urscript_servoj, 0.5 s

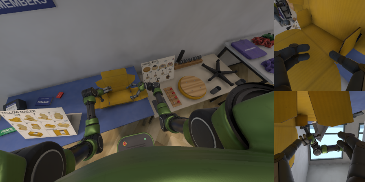R joints 6 9 66 87 -65 155, 527 -38 119, -19 95 -27, -97 -21 -8, 88, tips 0 -54 145, 12 52 146, -12 51 146. L joints 5 5 90 11 -71 -84, 595 142 103, 43 -72 -54, 13 64 -75, 42, tips 0 30 130, 12 -29 131, -12 -29 131. Torso joints 695. Base. Camera 94 -14 903, 48 -10 -87, -20 -98 0
servoj([0.1012, 0.1652, 1.1595, 1.5104, -1.1364, 2.7058]) # right
rq_move(77) # right
set_thumb([0.000, -0.054, 0.145]) # right
set_index([0.012, 0.052, 0.146]) # right
set_middle([-0.012, 0.051, 0.146]) # right
servoj([0.0919, 0.0824, 1.5729, 0.1883, -1.2460, -1.4633]) # left
rq_move(170) # left
set_thumb([0.000, 0.030, 0.130]) # left
set_index([0.012, -0.029, 0.131]) # left
set_middle([-0.012, -0.029, 0.131]) # left
set_torso([0.695])
set_base([0.000, 0.000, 0.0000])

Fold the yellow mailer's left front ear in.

servoj([0.1348, 0.1673, 1.0624, 1.5733, -1.0517, 2.8495]) # right
rq_move(76) # right
set_middle([-0.012, 0.052, 0.146]) # right
servoj([0.0983, 0.0891, 1.5405, 0.2125, -1.2268, -1.4803]) # left
rq_move(145) # left
set_thumb([0.000, 0.043, 0.133]) # left
set_base([0.000, 0.000, 0.0003])
